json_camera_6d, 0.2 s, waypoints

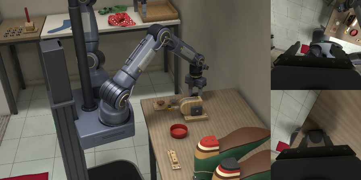R 335 31 1848, 7 86 50, 73 30 -62, 48. L 25 -412 1755, 6 86 50, 35 45 -82, 110. Base. Camera 990, -7 -86 -50
{"right": {"position": [0.335, 0.031, 1.848], "rotation": [0.684, -0.407, 0.605, 0.726, 0.301, -0.619], "gripper": 0.048}, "left": {"position": [0.025, -0.412, 1.755], "rotation": [0.936, -0.226, 0.271, 0.347, 0.451, -0.822], "gripper": 0.110}, "base": [0.000, 0.000, 0.000]}

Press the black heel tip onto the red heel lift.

{"right": {"position": [0.333, 0.014, 1.838], "rotation": [0.682, -0.407, 0.607, 0.728, 0.306, -0.613], "gripper": 0.039}, "left": {"position": [0.025, -0.412, 1.754], "rotation": [0.936, -0.227, 0.270, 0.347, 0.451, -0.822], "gripper": 0.110}, "base": [0.000, 0.000, 0.000]}
